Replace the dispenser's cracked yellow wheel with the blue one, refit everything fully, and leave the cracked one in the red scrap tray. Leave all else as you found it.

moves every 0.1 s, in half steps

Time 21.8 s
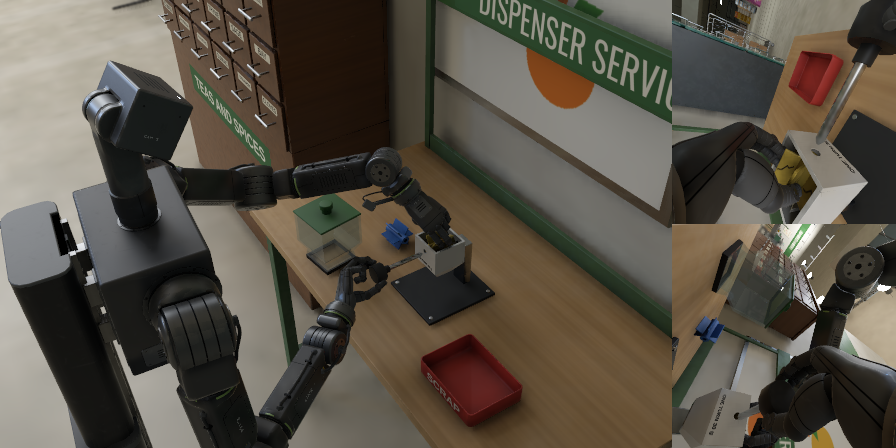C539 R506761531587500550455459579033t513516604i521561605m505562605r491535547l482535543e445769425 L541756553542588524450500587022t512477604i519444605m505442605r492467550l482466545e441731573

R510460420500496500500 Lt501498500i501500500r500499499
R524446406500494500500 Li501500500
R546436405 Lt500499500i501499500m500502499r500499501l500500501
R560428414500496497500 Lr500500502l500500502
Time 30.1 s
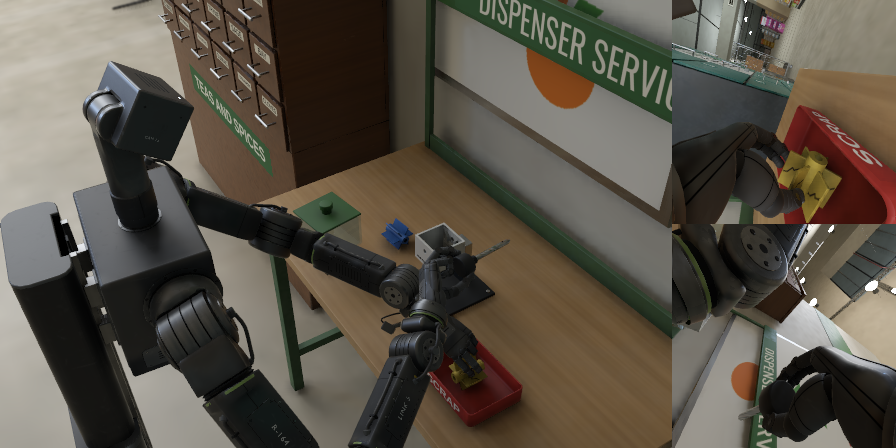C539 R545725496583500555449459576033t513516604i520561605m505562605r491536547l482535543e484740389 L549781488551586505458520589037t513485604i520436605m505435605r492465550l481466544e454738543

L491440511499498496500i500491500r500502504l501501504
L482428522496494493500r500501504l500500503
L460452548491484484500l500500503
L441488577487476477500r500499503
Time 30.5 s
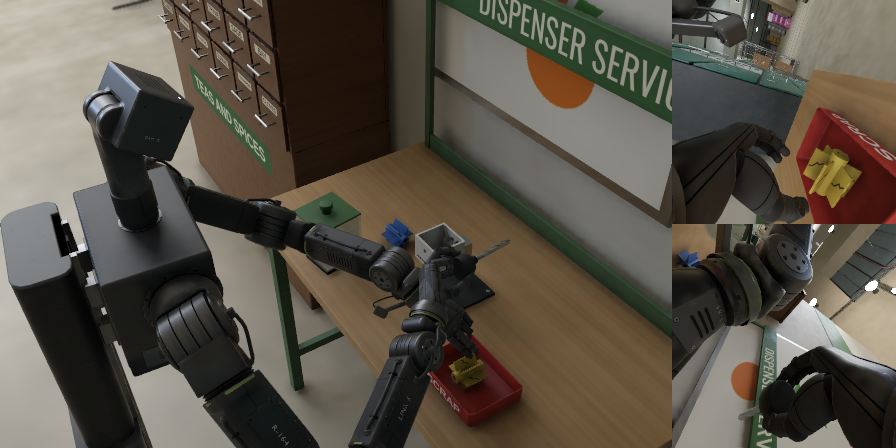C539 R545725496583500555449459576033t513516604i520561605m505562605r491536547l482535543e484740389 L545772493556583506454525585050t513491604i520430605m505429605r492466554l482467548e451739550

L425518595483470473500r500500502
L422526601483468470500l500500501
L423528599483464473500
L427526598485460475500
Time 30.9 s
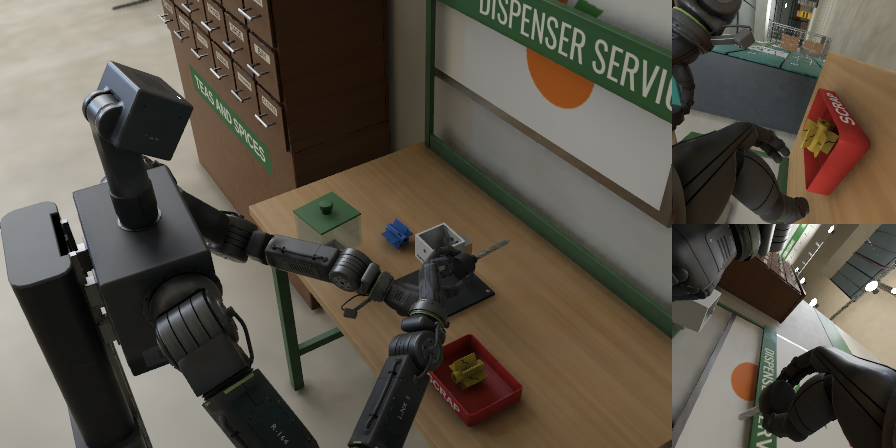C539 R544725496583500555449459576033t513516604i520561605m505562605r491536547l482535543e484740389 L532775510567573510444542572050t513492604i520430605m505429605r492466555l482467549e428754558

L432522594487458480500
L436520590488454484500
L442516584489452488500
L448512579490452493500
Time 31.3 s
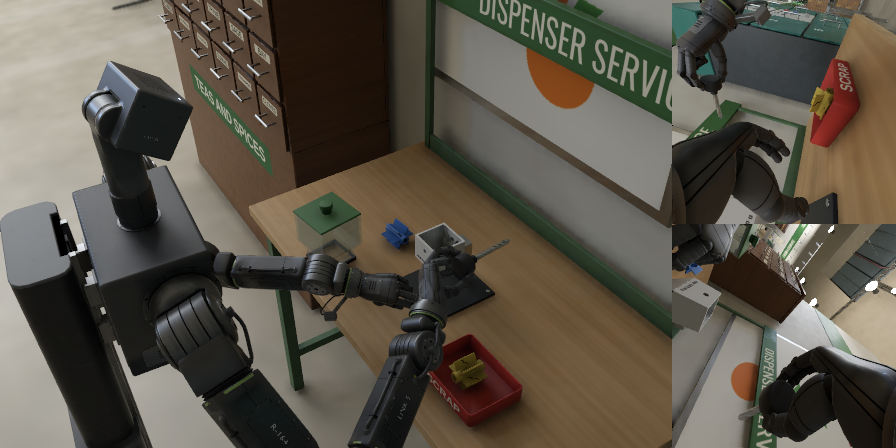C539 R544725496583500555449459576033t513516604i520561605m505562605r491536547l482535543e484740389 L522778526570568523432553551050t513492604i520430605m505429605r492466555l482467549e406764550

L452508575493450498500
L455506572493450501500
L461504572491450505500
L465502571491450508500e483508420
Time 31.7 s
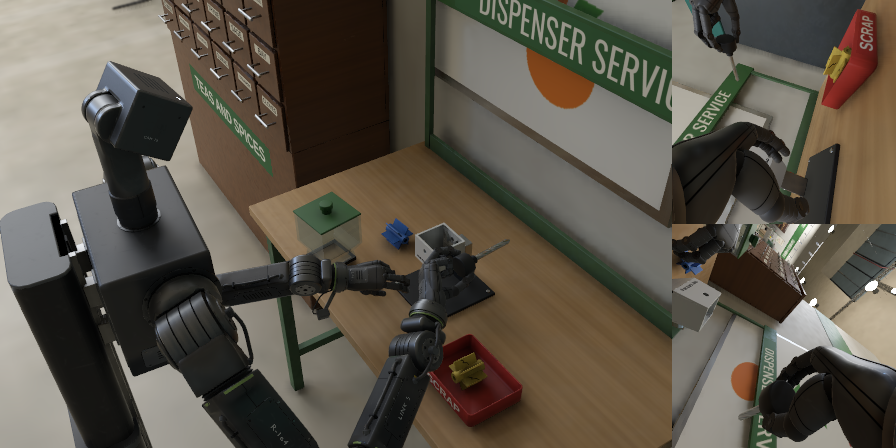C539 R544725496583500555449459576033t513516604i520561605m505562605r491536547l482535543e484740389 L514778539560570538420554527050t513492604i520430605m505429605r492466555l482467549e396768534

L473500574491452511500e502504449
L480498576492452512500e516500479
L489496582494454517500e532498505
L497494585492454518500e546496528
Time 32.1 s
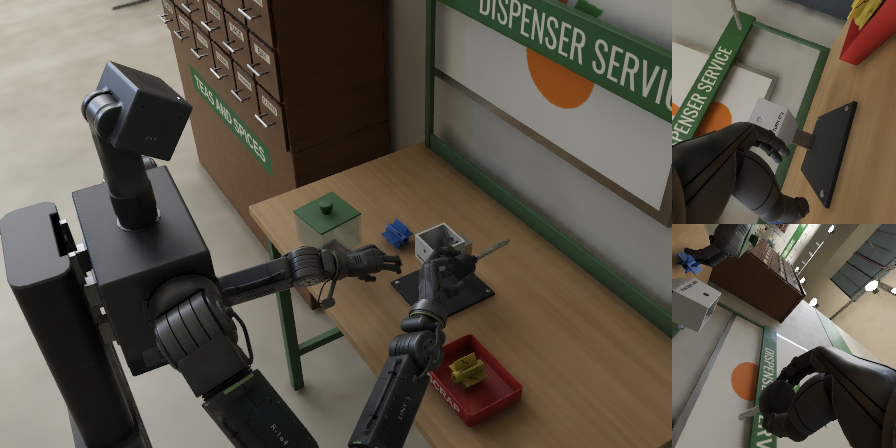C539 R544725496583500555449459576033t513516604i520561605m505562605r491536547l482535543e484740389 L511778553542577549412548501050t513492604i520430605m505429605r492466555l482467549e397769529

L504492589491456522500e559492549
L510490589491458525500e570484563
L517488594491460528500e580474574
L521488596491462528500e587466575
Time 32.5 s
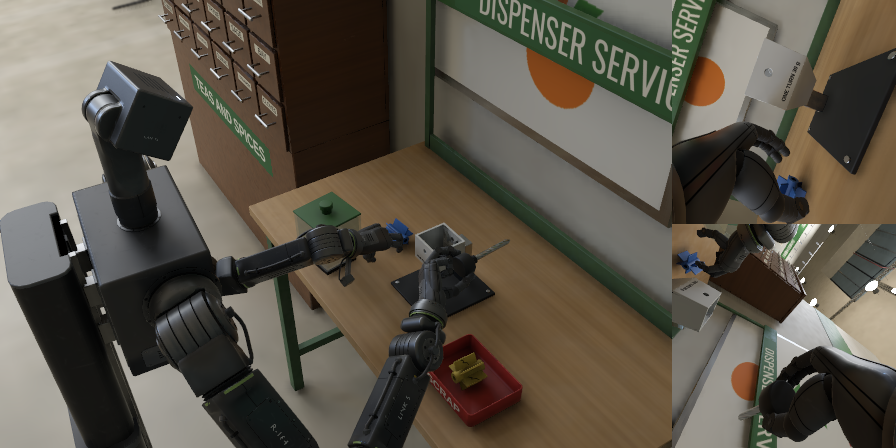C539 R544725496583500555449459576033t513516604i520561605m505562605r491536547l482535543e484740389 L512777569517584551409533475050t513492604i520430605m505429605r492466555l482467549e408766539

L525486600489462529500e594460563
L529486601489464529500
L533486600488466531500
L535486596489468532500
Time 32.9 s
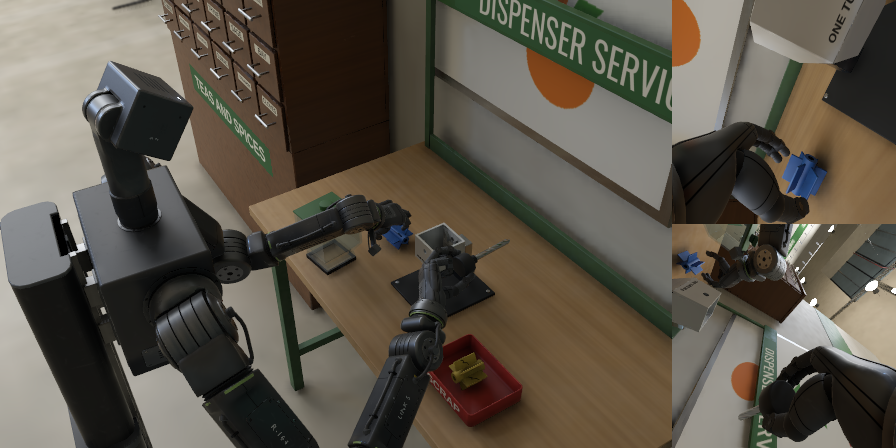C539 R544725496583500555449459576033t513516604i520561605m505562605r491536547l482535543e484740389 L517776587490588546413514454050t513492604i520430605m505429605r492466555l482467549e425759548

L531486586489472529500
L524488570492478524500
L513492543495486513500
L505496520
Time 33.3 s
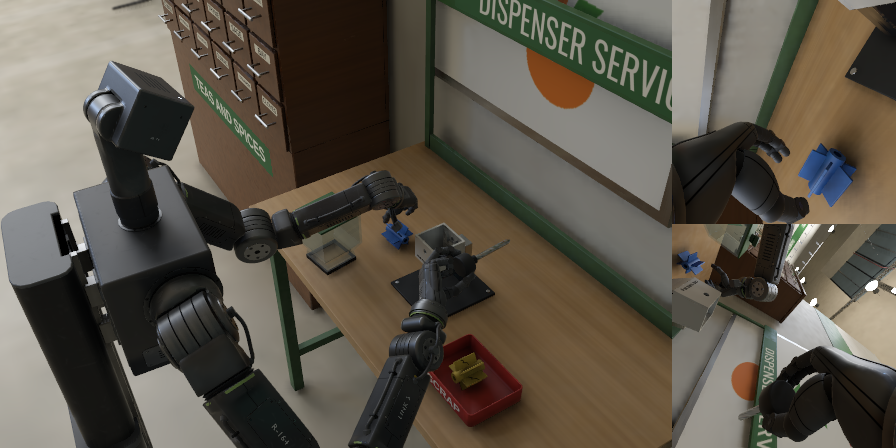C539 R545725496583500555449459576033t513516604i520561605m505562605r491536547l482535543e484740389 L520774598473588539418500442050t513492604i520430605m505429605r492466555l482467549e440748553

hold
hold
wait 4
L497500497
hold
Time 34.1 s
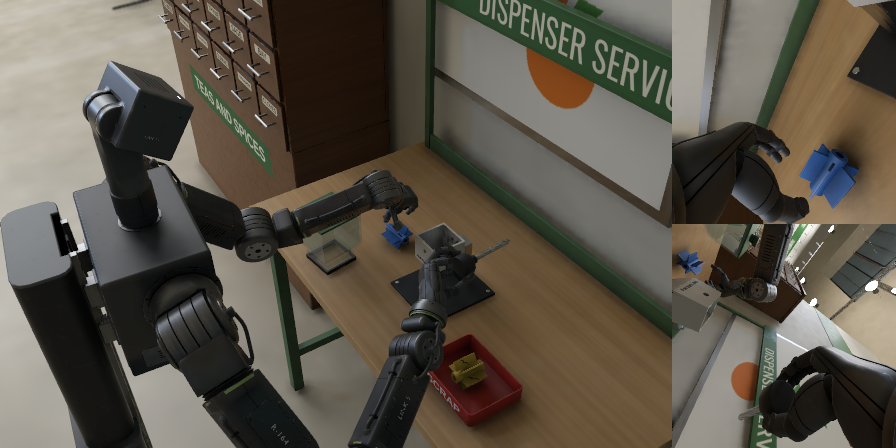C539 R544725496583500555449459576033t513516604i520561605m505562605r491536547l482535543e484740389 L520774598473588539418501442050t513492604i520430605m505429605r492466555l482467549e440748553

hold
hold
L499518499t500496500i500503500m500503500
L499538499499502501500t500494500i500505500m500505500
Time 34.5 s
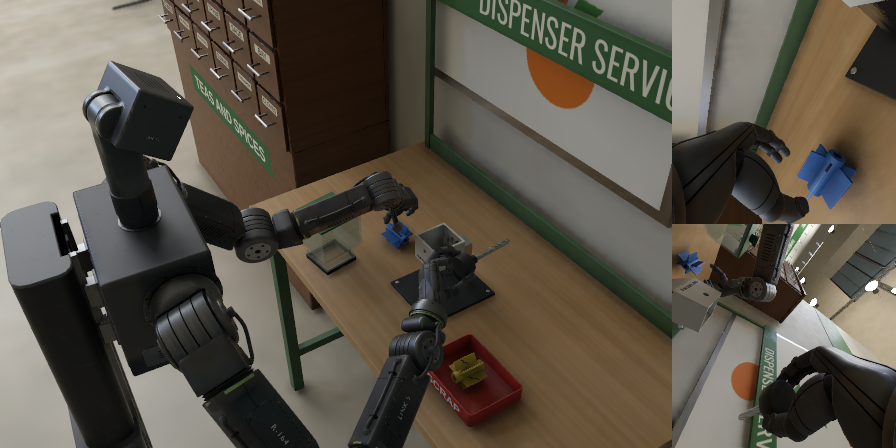C539 R544725496583500555449459576033t513516604i520561605m505562605r491536547l482535543e484740389 L521776598473588539418501442047t513490604i520431605m505430605r492466555l482467549e440748552

L499546499i500505500
L499542499t500495500i500505500m500505500
L497536500t500496500i500505500m500505500
L497530500i500505500m500505500
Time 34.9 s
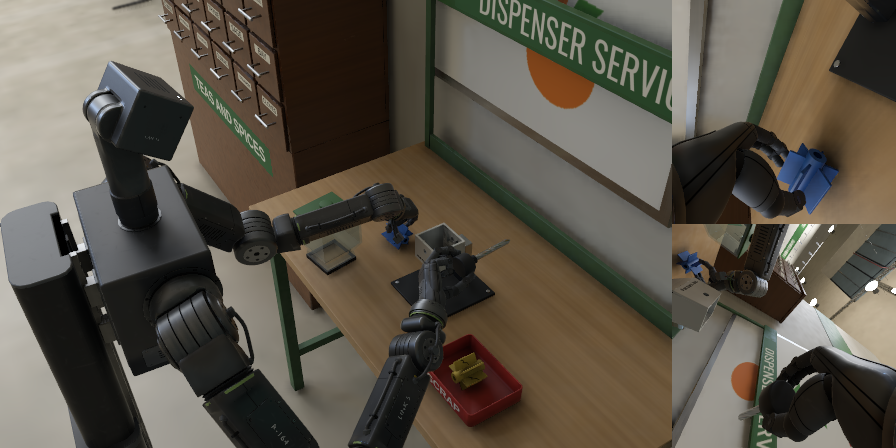C539 R545725496583500555449459576033t513516604i520561605m505562605r491536547l482535543e484740389 L521783598472588539418499443035t513484604i520437605m505437605r492466555l482467549e440749552

L497520500t500497500i500505500m500505500
Lt500497500i500505500m500505500
Lt500497500i500505500m500505500
Lt500497500i500505500m500505500
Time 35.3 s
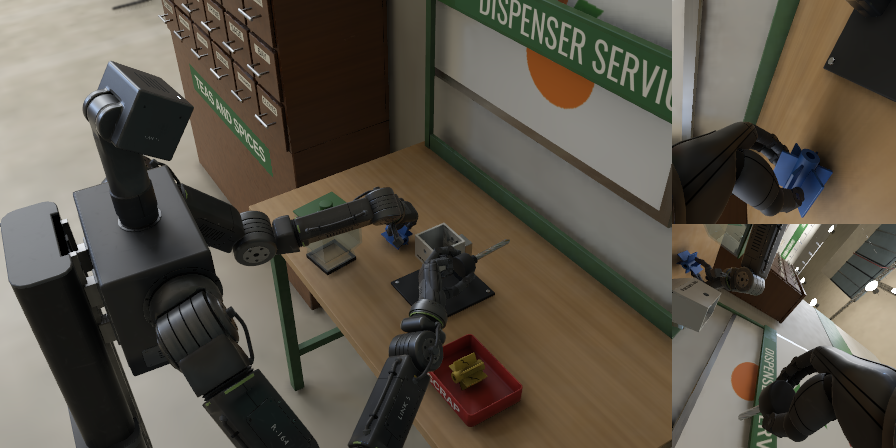C539 R544725496583500555449459576033t513516604i520561605m505562605r491536547l482535543e484740389 L521785598472588539418500443026t513481604i520443605m505443605r492466555l482467549e440749551

Lt500497500i500505500m500505500
Lt500497500i500505500m500505500
Lt500496500i500505500m500505500
L497494500t500501500i500505500m500500499
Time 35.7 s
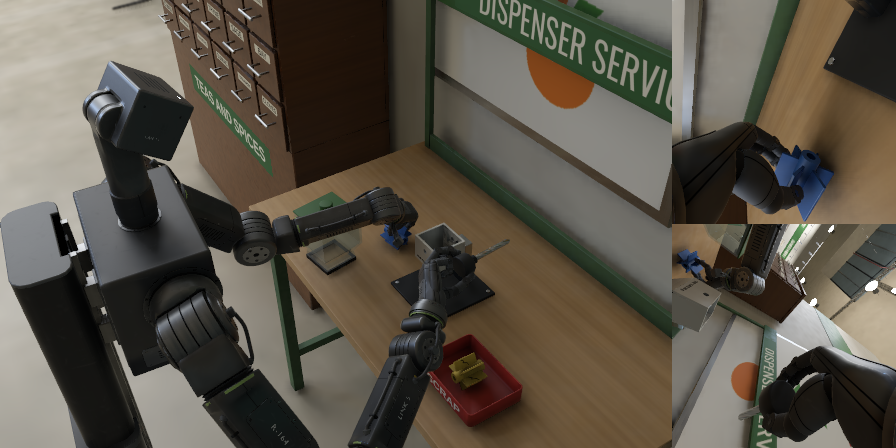C539 R544725496583500555449459576033t513516604i520561605m505562605r491536547l482535543e484740389 L521785598472588539418500443020t513480604i520449606m505447606r492466555l482467549e440749551

L499472499501502499500m500499499
L500448497500506497500t500494499i499502499m500504499
L503434492502516493500t501486497i499503498m500507498r500500498l501500498
L505434485503530489500t501482496i499505498m500508498
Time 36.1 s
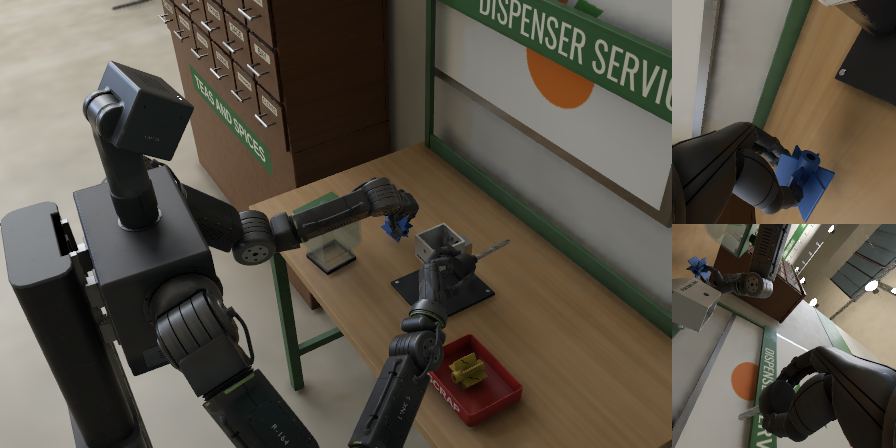C539 R545725496583500555449459576033t513516604i520561605m505562605r491536547l482535543e484740389 L521777597477588541415502448017t513478604i520450605m506447605r492466555l482467549e439749552

L506442478506540486500i499506498r500500497
L508446476508544485500i499507498m499509497l500500498
L508450476506544483500r500500498e461508534
L508450476506544483500r500500498l500500498e462502538
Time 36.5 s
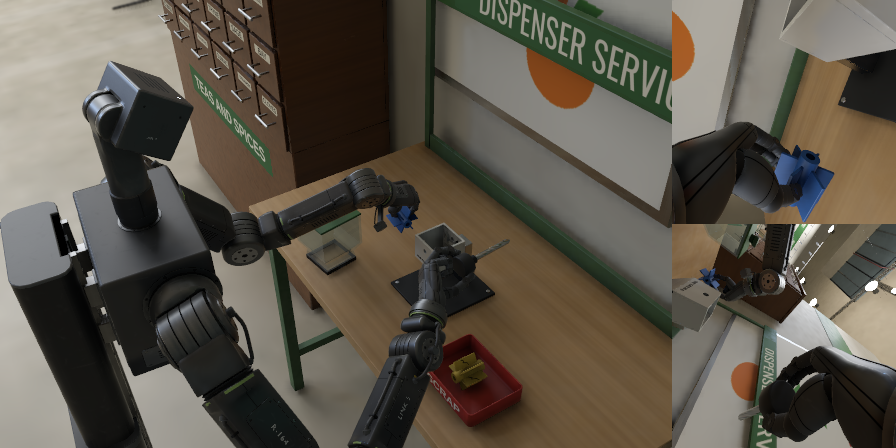C539 R544725496583500555449459576033t513516604i520561605m505562605r491536547l482535543e484740389 L524767593497587548405512472016t513478604i520451605m505448606r492467552l482467546e433752555

L508450476506544483500r500500498
L508450476505546485500e469494543
L509446475506546486500r500500498l500499498e473488547
L509444475505546487500
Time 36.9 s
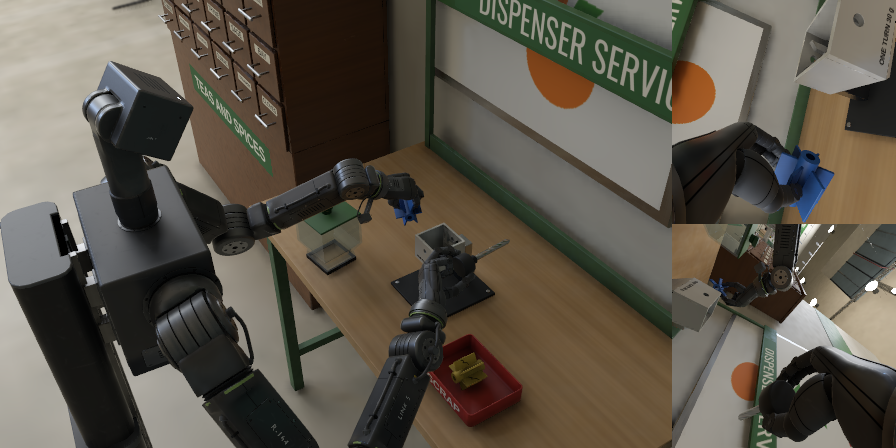C539 R544725496583500555449459576033t513516604i520561605m505562605r491536547l482535543e484740389 L527759588519585550402521500016t513478604i520451605m505448606r492467550l482466544e426751563

L509436472503546492500
R494502503 L510430469503548497500r500499498l500499499
R477514513 L511422462504546504500
R455530525500502500500 L513422455504546513500
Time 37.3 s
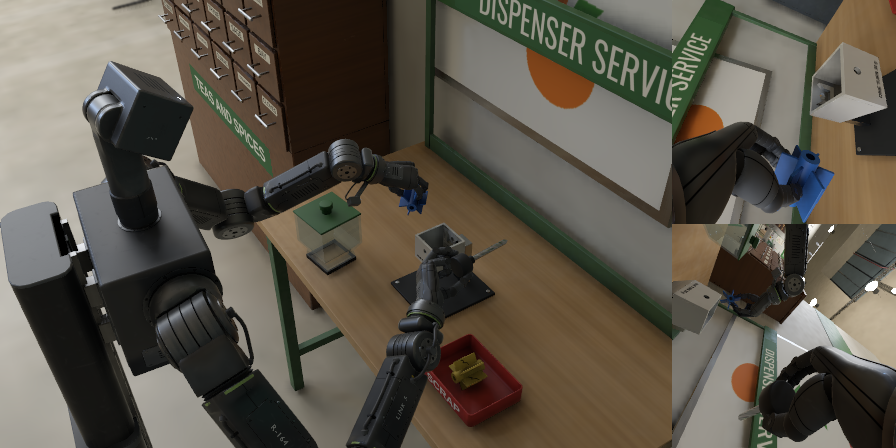C539 R543726497583500555449459576033t513516604i520561605m505562605r491536547l482535543e484741389 L529746582532583545406522528016t513478604i520451605m505448606r492466548l482465543e426746570

R434546540 L515434448504544516500
R419558548500504500500 L516452444504546516500
R410564556 L518472443502546514500i499506498m499509496r500499499
R409566558500504500500 L519484444502546511500e531456515
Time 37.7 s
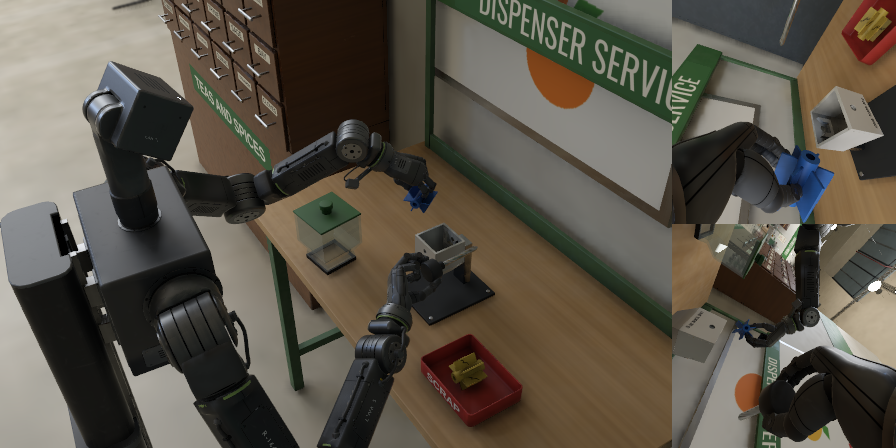C539 R529737506584500554451459577033t513516604i520561605m505562605r491536547l482535543e473753396 L533739572536586537416512553016t513478604i520451605m505448605r492465547l482465543e432738574

R412566561 L520492443503546509500e528460512
R414566561 L520498443503548506500
R417568566 L520502443503548506500
R421570568501502501500 L522504441503548506500e531466498
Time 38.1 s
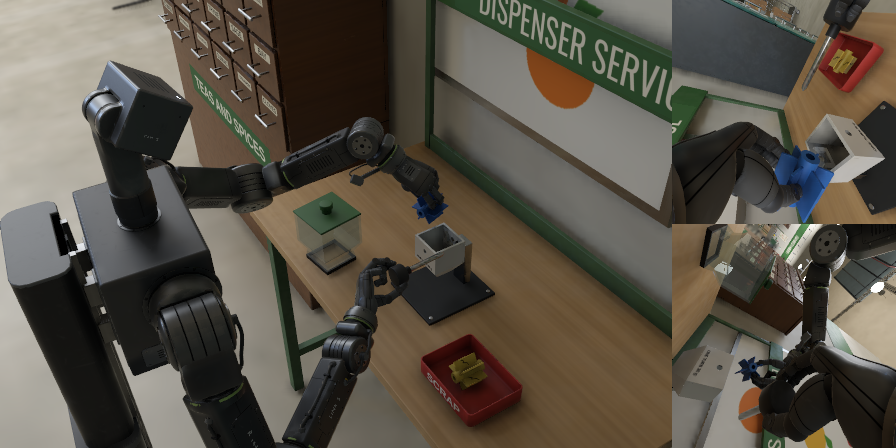C539 R514749517585500553452459578033t513516604i520561605m505562605r491536547l482535543e458763407 L537739562542586528434507575016t513478604i520451605m505448605r492465547l482465543e437733575

R430568574 L520508443503546506500e533466497
R439564576 L519514450501542504500
R458550569499502501500 L511530465500530503500
R475538556497504500500 L506540480
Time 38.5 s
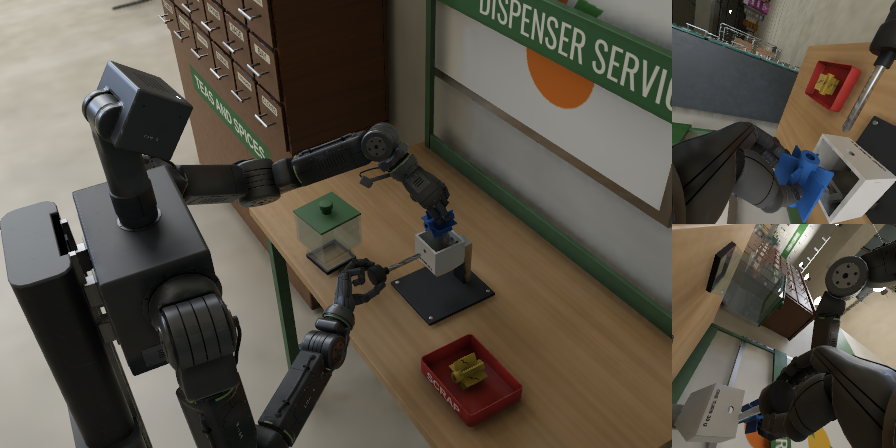C539 R505760529586500551454459578033t513516604i520561605m505562605r491536547l482535543e446768420 L540743554545587519453505588016t513478604i520451605m504448605r492465547l482465543e443728573

R489520535 L500532492
hold
R497500503 L499502499500500500500
hold
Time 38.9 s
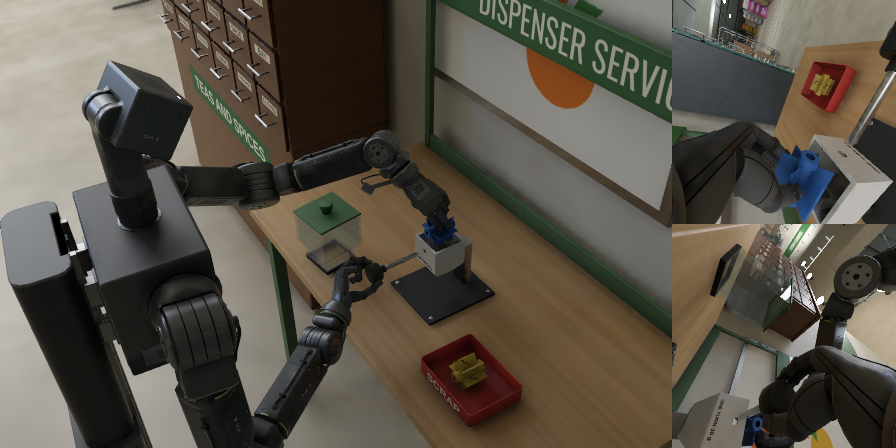C539 R504761533587500550454459579033t513516604i520561605m505562605r491536547l482535543e443769425 L541746553545587518454505589016t513478604i520451605m504448605r492465547l482465543e442730572

hold
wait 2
R500498497
R502498496
hold
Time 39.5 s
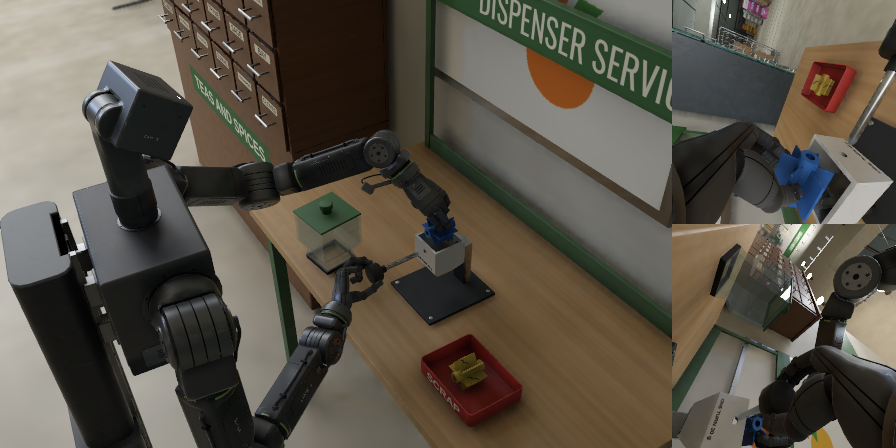C539 R504761533587500550454459579033t513516604i520561605m505562605r491536547l482535543e443769425 L541746553545588518454505589016t513478604i520451605m504448605r492465547l482465543e442730572

hold
hold
L497504494503504500500
L497510494504506502500
L497516494
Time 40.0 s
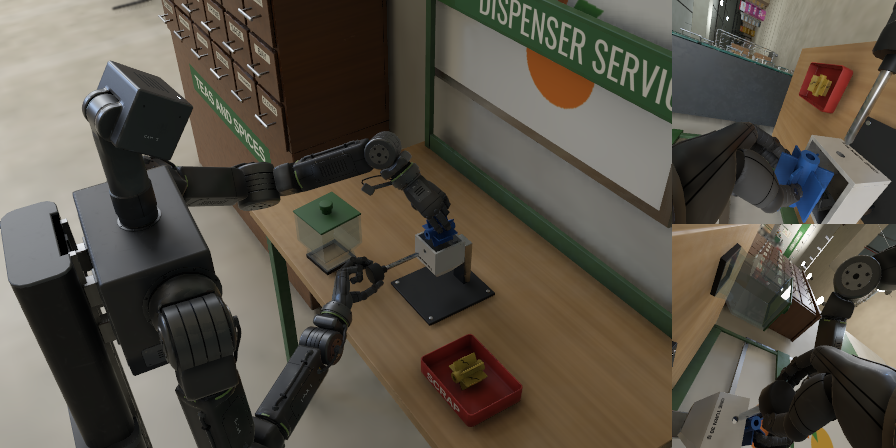C539 R504761532587500550454459579033t513516604i520561605m505562605r491536547l482535543e444769425 L541747553545587518456504590016t513478604i520451605m504448605r492465547l482465543e443730572

L499516496
L499512496
Lt500486496i499505498m500510495r499499500
hold
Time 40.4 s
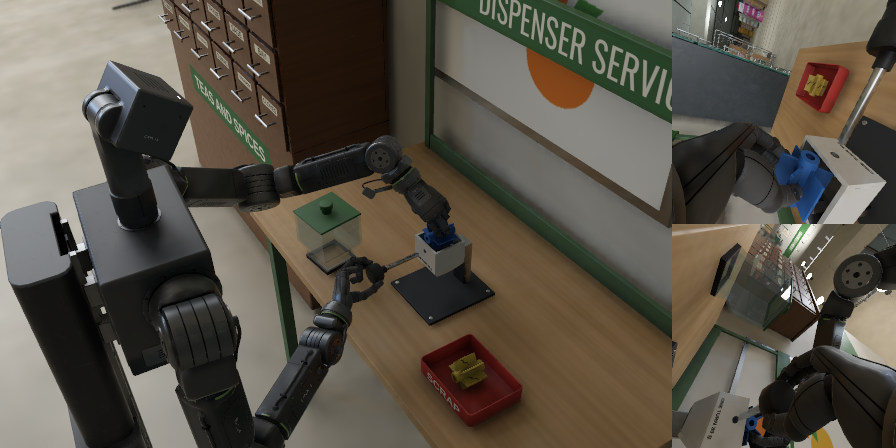C539 R504761532587500550454459579033t513516604i520561605m505562605r491536547l482535543e444769425 L541749553545588518456503590016t513478604i519451605m505448605r491464547l482465543e442731572

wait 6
L499498499503500500500
L499500499
L499502499
hold
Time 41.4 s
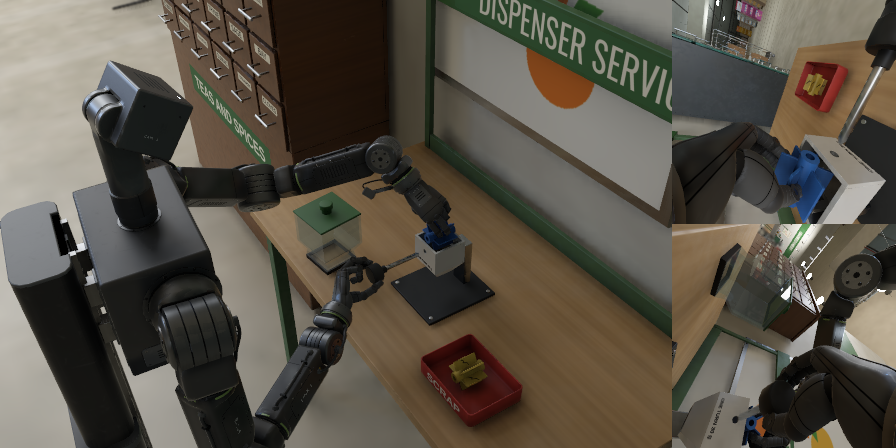C539 R504761532587500550454459579033t513516604i520561605m505562605r491536547l482535543e444769425 L541749553545587519456502590016t513478604i519451605m505448605r491464547l482465543e442731572

L497502497
L496500496
L496502496
L497502497
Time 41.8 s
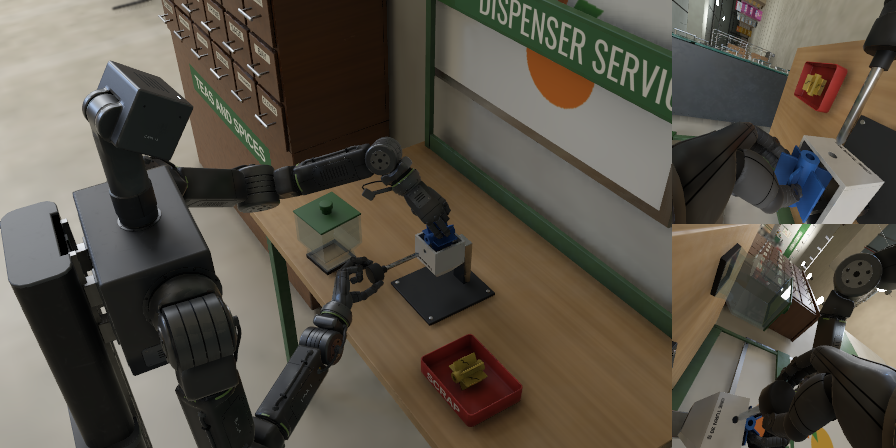C539 R504761532587500550454459579033t513516604i520561605m505562605r491536547l482535543e444769425 L540750552545587519456502590016t512478604i519451605m505448605r491464547l482465543e442731572

L499506499
L499510499
L499514499
L499498499
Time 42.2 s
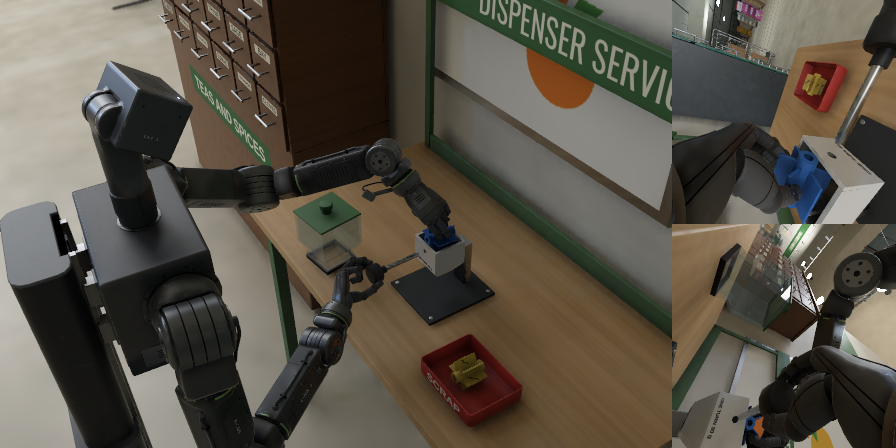C539 R504761532587500550454459579033t513516604i520561605m505562605r491536547l482535543e444769425 L541751552545587519456503590015t511477604i519451604m505448605r491464547l482465543e442731571

Li500503500
hold
hold
L496498498
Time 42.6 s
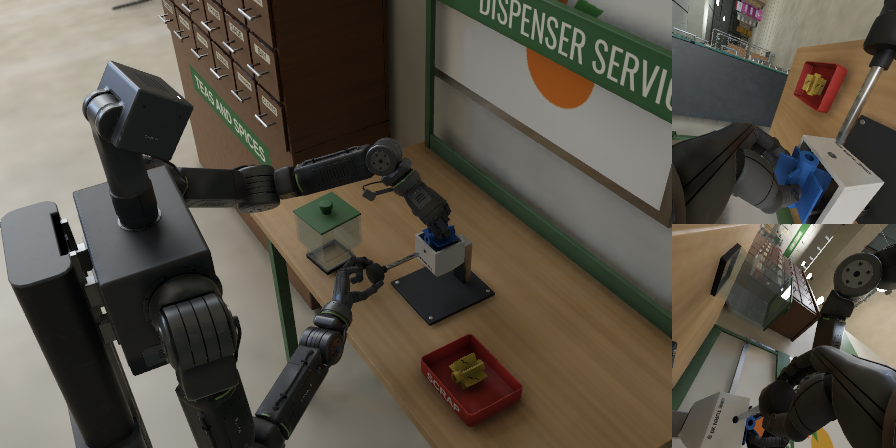C539 R504761532587500550454459579033t513516604i520561605m505562605r491536547l482535543e444769425 L541750552544587519456502590015t512477604i519451605m505448605r491464547l482465543e442731571

hold
Lt501491498i500501500m500507497
L497492497t501490498
L496484498t501489497i500502499m500508496
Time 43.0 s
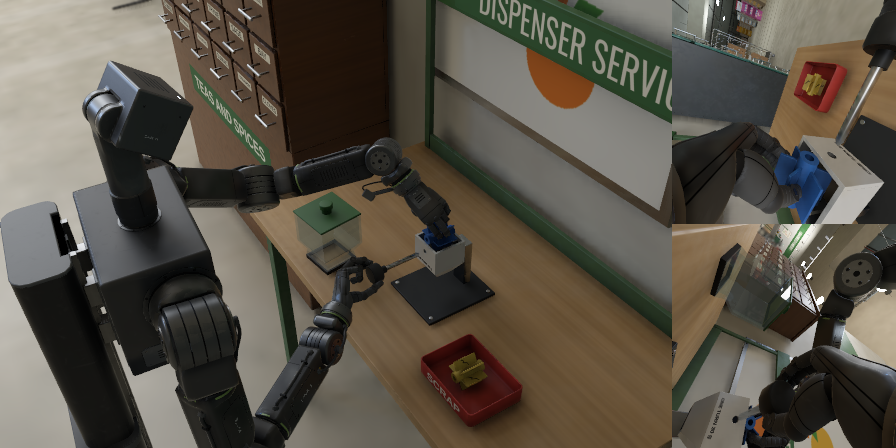C539 R504761532587500550454459579033t513516604i520561605m505562605r491536547l482535543e444769425 L540750552544587519456502590016t512478604i519451605m505448605r491464547l482465543e442731572

L499478499t501490498i500502500
L499476499m500507497
hold
Lt500490498
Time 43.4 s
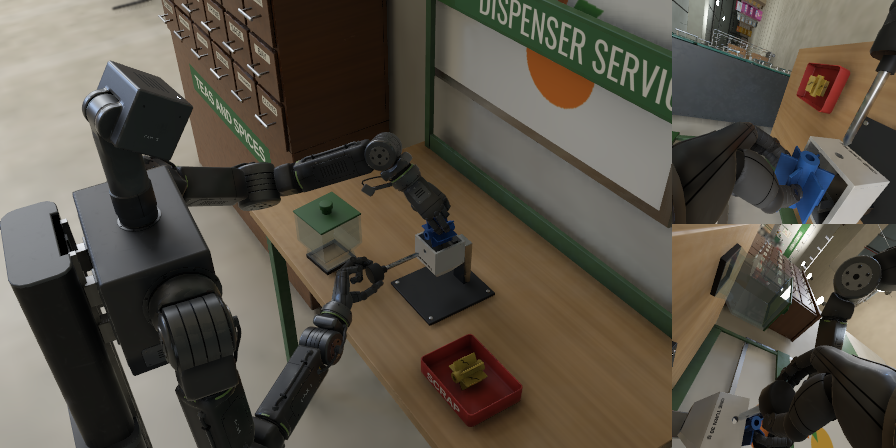C539 R504761532587500550454459579033t513516604i520561605m505562605r491536547l482535543e444769425 L540747552545587519456502590016t513478604i519451605m506449605r491464547l482465543e443730572

hold
hold
L499500499497500494500
L499502499496500490500
L497510500
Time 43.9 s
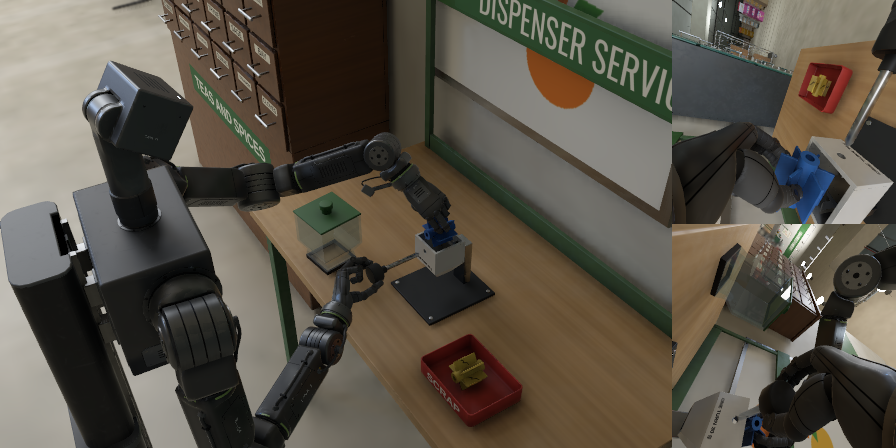C539 R504761532587500550454459579033t513516604i520561605m505562605r491536547l482535543e444769425 L541747552547586518456505590016t512478604i519451605m506449605r491464547l482465543e442731572

L497514500
L499510499
hold
hold
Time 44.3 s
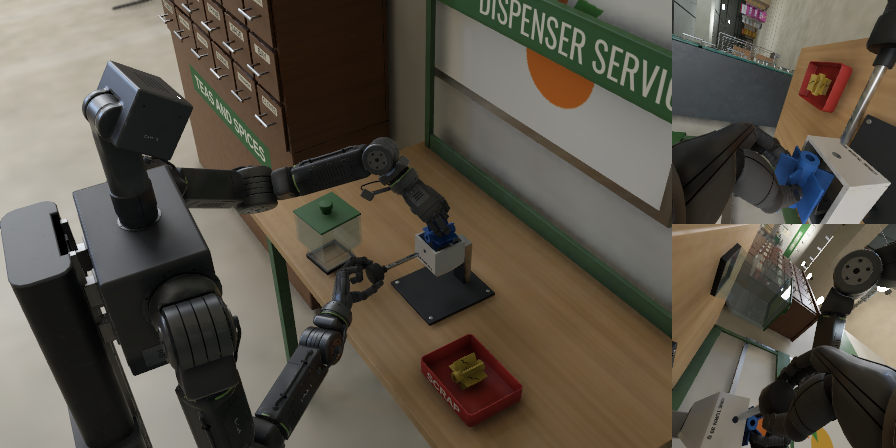C539 R504761532587500550454459579033t513516604i520561605m505562605r491536547l482535543e444769425 L541749552548586518456506590016t512478604i519451605m506449605r491464547l482465543e441732572

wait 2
L499502499499500499500
L499506499
hold
L496504498
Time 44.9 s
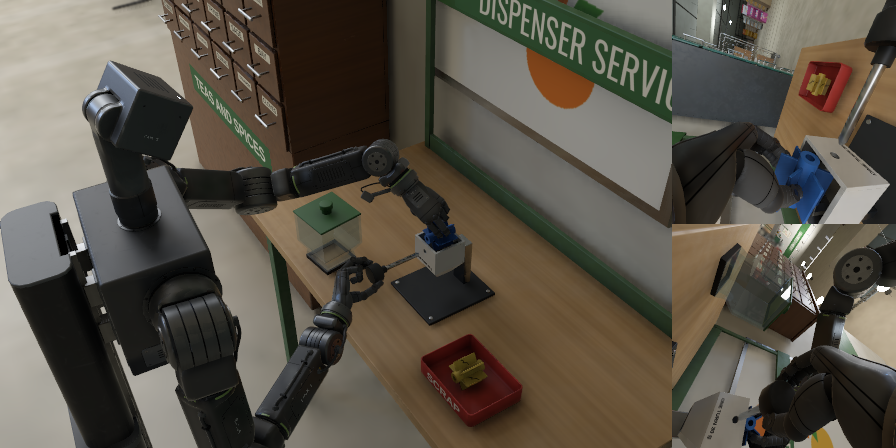C539 R504761532587500550454459579033t513516604i520561605m505562605r491536547l482535543e444769425 L541750552549586517457507590016t512478604i519451605m506449605r491464547l482465543e441733572

hold
L494500497
L496502496
L496504496t502489498i500501500
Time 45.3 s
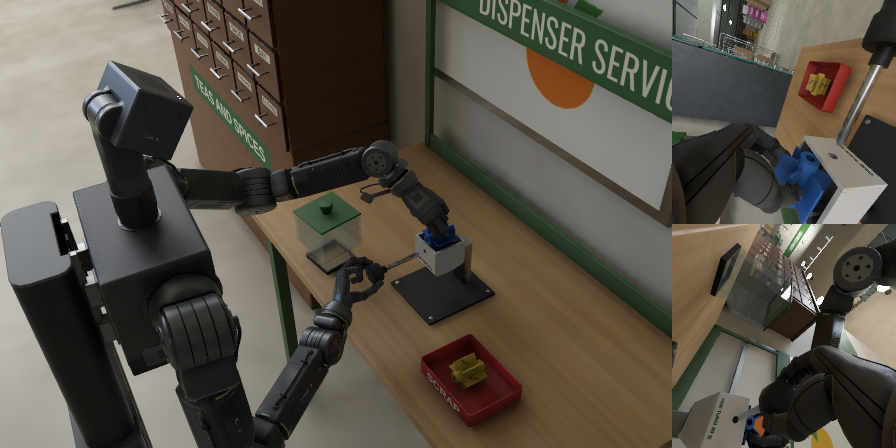C539 R504761532587500550454459579033t513516604i520561605m505562605r491536547l482535543e444769425 L540750552549585517456507590016t512478604i519451605m506449605r491464547l482465543e440733572

L497508497t502488497i500502499m499508496
L499498499t503486496i500503499m499509496
L497494497t503485496
Lt502486496
